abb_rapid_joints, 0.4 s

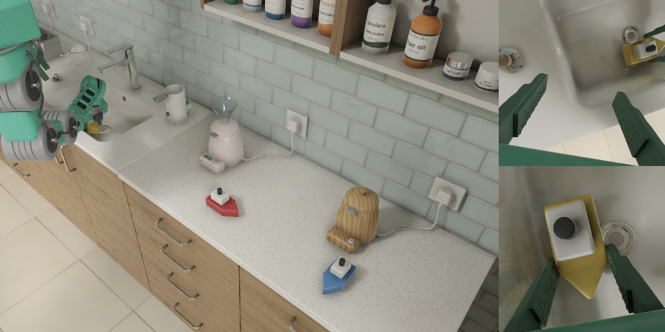R joints -43 1 52 30 41 -79 151, 385 217 779, 1 40 -92, 100 -1 0, 59. L joints 40 -36 70 80 148 136 -116, 364 440 959, 28 -17 -95, -53 -85 0, 86. Torso joints 413. Base. Camera -302 -1232 1830, 58 49 -65, 65 -76 0
T_ROB_R: MoveAbsJ [-42.9,0.9,51.8,30.0,40.7,-79.0,151.0], vmax, fine, tool0;
T_ROB_R: g_MoveTo 58.6;
T_ROB_L: MoveAbsJ [39.5,-35.9,69.6,80.1,147.9,135.7,-115.6], vmax, fine, tool0;
T_ROB_L: g_MoveTo 85.9;
Set_torso [413.4];
Set_base [0.0,0.0,0.0];

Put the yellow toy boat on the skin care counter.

T_ROB_R: MoveAbsJ [-43.1,-9.1,67.1,37.6,45.7,-95.0,161.5], vmax, fine, tool0;
T_ROB_R: g_MoveTo 52.9;
T_ROB_L: MoveAbsJ [39.5,-36.0,69.6,80.1,147.9,135.6,-115.5], vmax, fine, tool0;
